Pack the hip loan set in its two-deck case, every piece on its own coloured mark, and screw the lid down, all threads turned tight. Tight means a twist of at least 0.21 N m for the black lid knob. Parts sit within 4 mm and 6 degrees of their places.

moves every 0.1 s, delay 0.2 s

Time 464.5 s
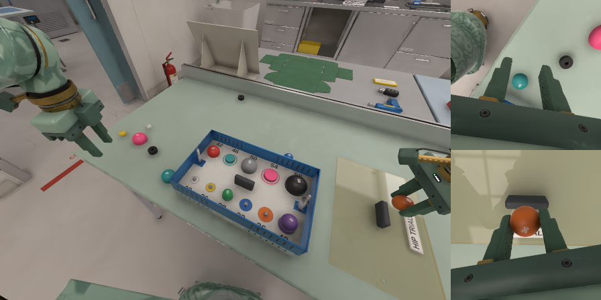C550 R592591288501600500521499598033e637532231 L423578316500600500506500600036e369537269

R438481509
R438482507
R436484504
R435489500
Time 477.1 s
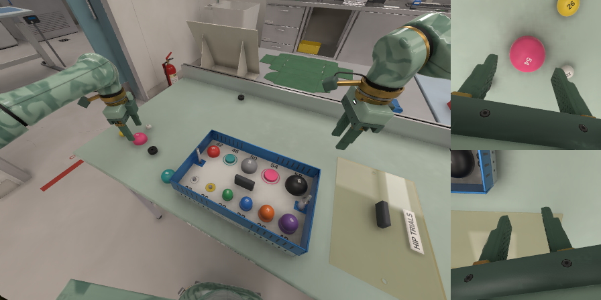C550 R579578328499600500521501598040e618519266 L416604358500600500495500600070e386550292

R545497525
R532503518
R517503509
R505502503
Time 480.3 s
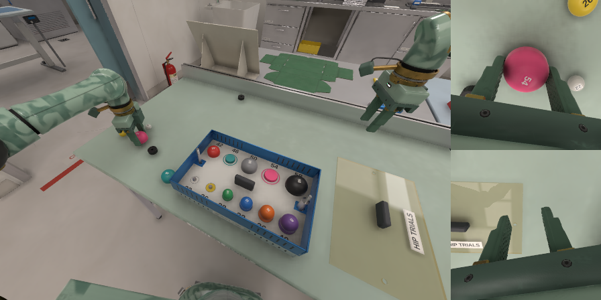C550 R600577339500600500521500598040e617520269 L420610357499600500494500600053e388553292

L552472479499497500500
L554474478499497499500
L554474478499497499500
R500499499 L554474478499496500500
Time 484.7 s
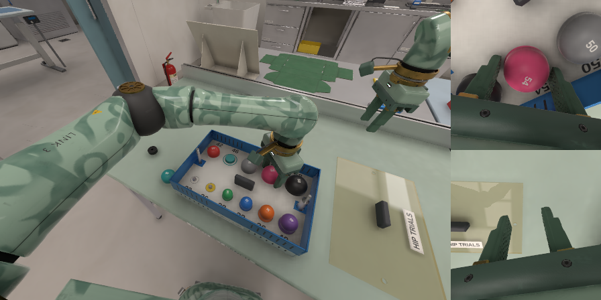C550 R600577339500600500521500598040e617520269 L533604313500600500469500595062e461544310

L467465501500509500500
L449472502500514500500
L439479503500517500500
L436485503500518501500
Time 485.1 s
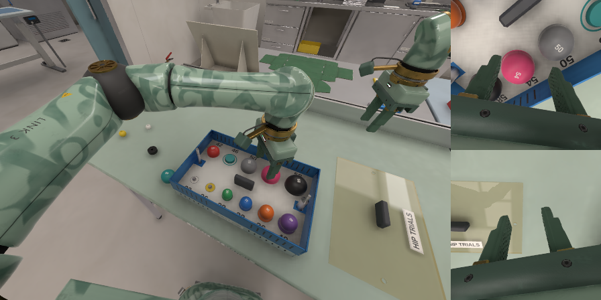C550 R600577339500600500521500598040e617520269 L520591314500600501481499598062e448535313

L436487503500519501500e438502495
L435489503499519501500
L433492503499519501500
L434497503500518501500
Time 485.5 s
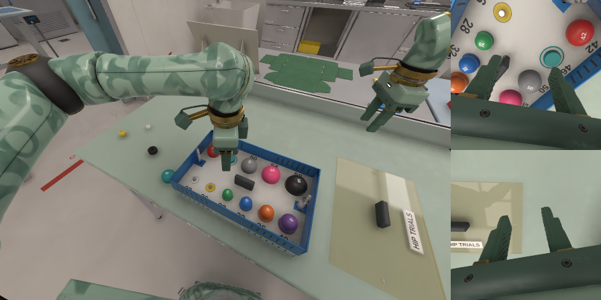C550 R600578339500600500521500598040e617520269 L493585315501600501509499600062e420536311

L435505503500518501500
L441517503500517501500
L451535503500514501500
L462546502500511501500e471536474
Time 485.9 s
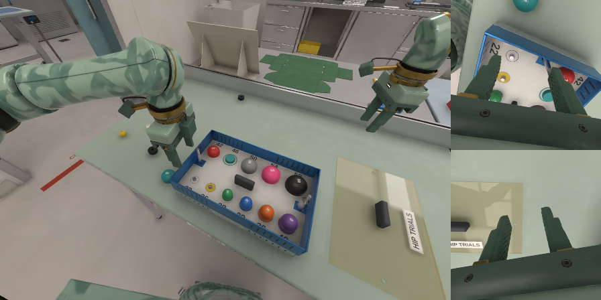C550 R600578339500600500521500598040e617520269 L464589317501600501537499593062e396541300

L474543501500507501500
L485530500500504501500
L493514500
hold
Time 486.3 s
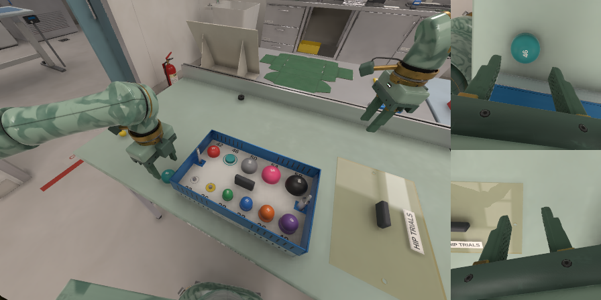C550 R600577339500600500521500598040e617520269 L454605317500600500546500589062e386553291

L500500500
hold
L501504499
L501515499
L501522500
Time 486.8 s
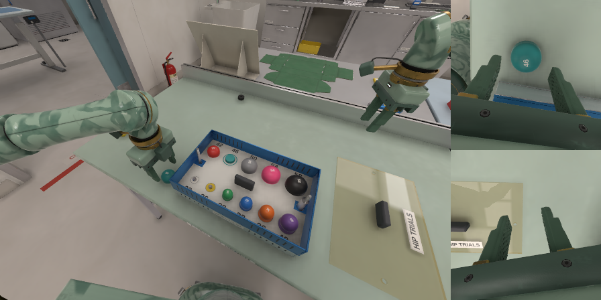C550 R600577339500600500521500598040e617520269 L454605317500600500546500589062e386554290

L501520500
L500514500
L500509499
L500504500
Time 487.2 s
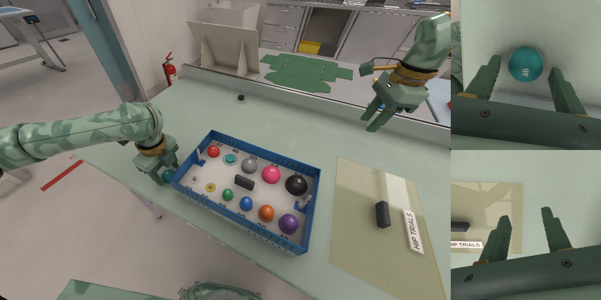C550 R600577339500600500521500598040e617520269 L454614317500600500546500589062e387558290

hold
L500500500
hold
hold
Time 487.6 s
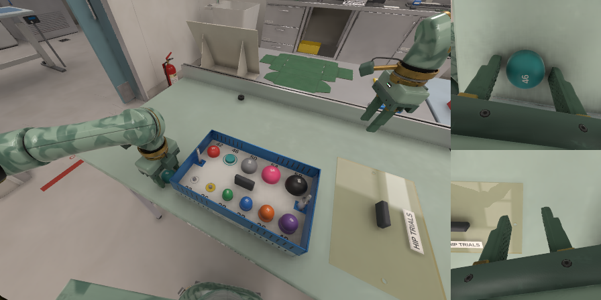C550 R600577339500600500521500598040e617520269 L454616317500600500546500589062e387559290

L500500499500500500460
L500500499500500500460
L500500499501500500460
L500500500501500500490
L501494500500500500490
L503480500500500500490
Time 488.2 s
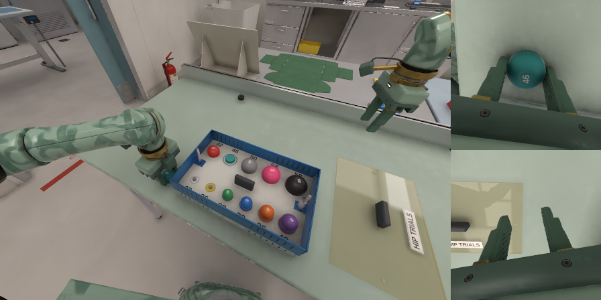C550 R600577339500600500521500598040e617520269 L454616317500600500546500589045e387559290

L506464501
L511451501
L517447503
L524449505
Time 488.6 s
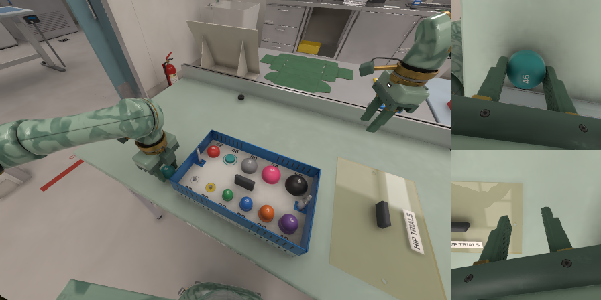C550 R600577339500600500521500598040e617520269 L456605317500600501546500589045e389552293

L533458506
L545473509
L553487511
L557496512
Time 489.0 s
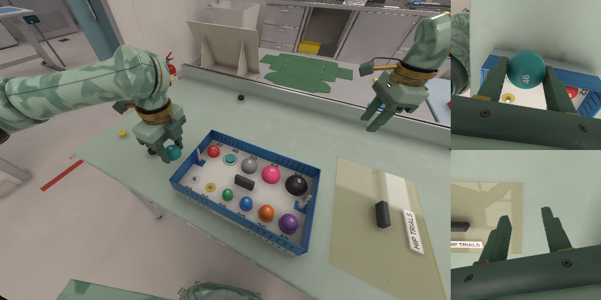C550 R600577339500600500521500598040e617520269 L468585320500600500546500589045e402540304

L555505512500500499500e552507518
L551519511
L543529509
L530531506
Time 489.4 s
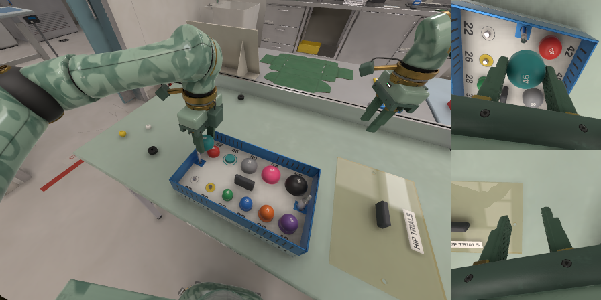C550 R600577339500600500521500598040e617520269 L492585326499600499546501589045e424541312

L517525503
L507513501
L501504500
hold
